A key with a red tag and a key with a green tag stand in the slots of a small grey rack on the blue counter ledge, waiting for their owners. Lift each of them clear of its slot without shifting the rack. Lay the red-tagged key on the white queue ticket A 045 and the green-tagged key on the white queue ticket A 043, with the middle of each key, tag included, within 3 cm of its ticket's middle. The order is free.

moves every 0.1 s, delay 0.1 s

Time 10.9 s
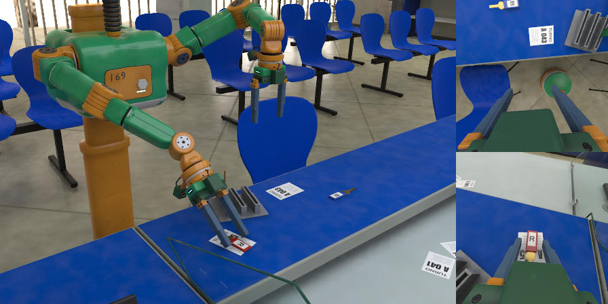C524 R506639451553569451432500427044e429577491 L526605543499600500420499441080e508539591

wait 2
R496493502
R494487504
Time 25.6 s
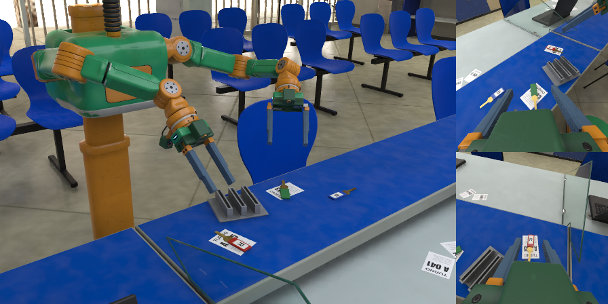C524 R498612458553569450432500427044e418553482 L539612518495565424400500506080e508582602

hold
hold
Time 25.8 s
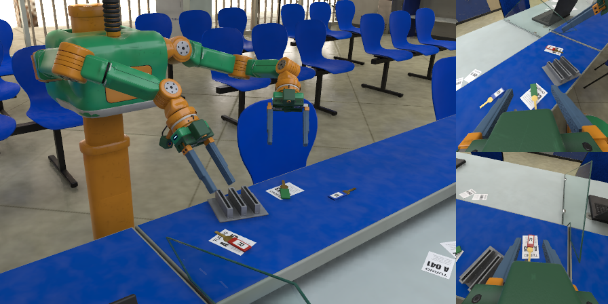C524 R498612458553569450432500427044e418553482 L539612518495565424400500506080e508582602

hold
hold
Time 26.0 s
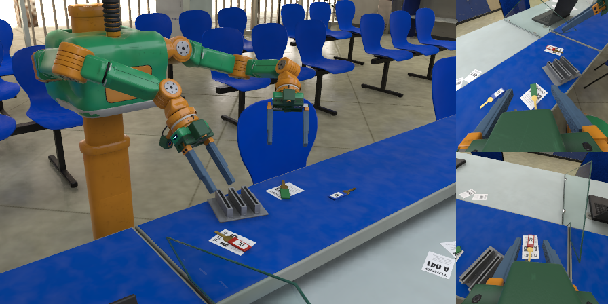C524 R498612458553569450432500427044e418553482 L538612518495565424400500506080e508582602

hold
hold
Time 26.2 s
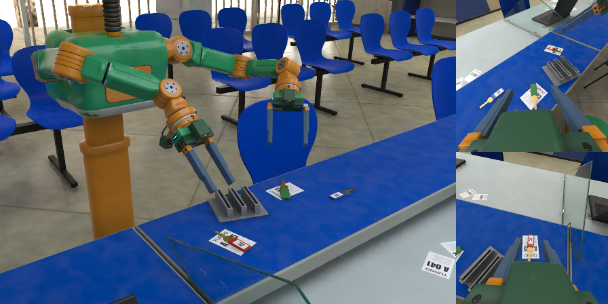C524 R498612458553569450432500427044e418553482 L539612518495565424400500506080e508582602

hold
hold
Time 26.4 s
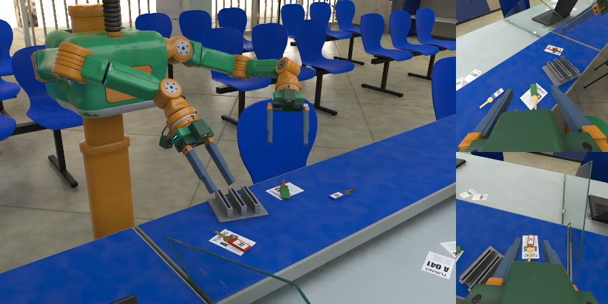C524 R498612458553569450432500427044e418553482 L539612518495565424400500506080e508582602

hold
hold
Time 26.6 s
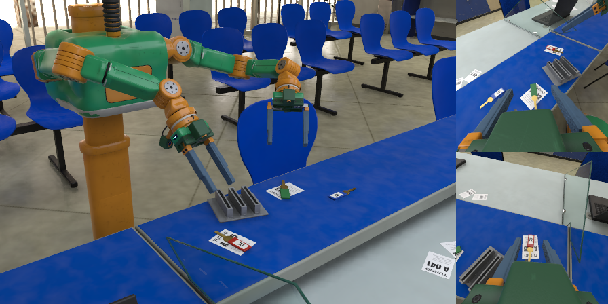C524 R498612458553569450432500427044e418553482 L539612518495565424400500506080e508582602

hold
hold
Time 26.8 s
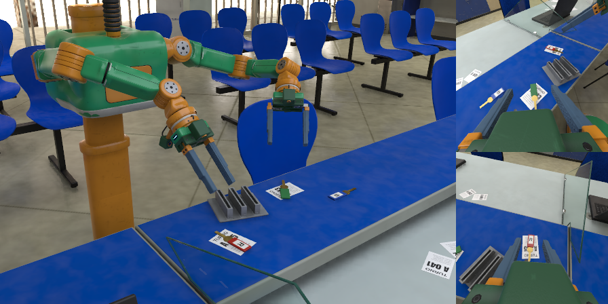C524 R498612458553569450432500427044e418553482 L538612518495565424400500506080e508582602

done
